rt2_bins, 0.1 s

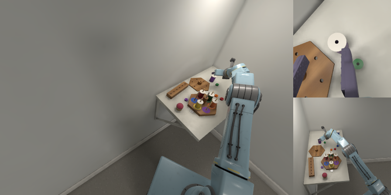R 899 6 110, 71 26 -66, 34 -94 -1, 51. Base. Camera 10 218 655, 59 28 -76, 43 -90 0

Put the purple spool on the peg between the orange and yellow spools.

0 136 128 123 128 128 123 75 128 128 128
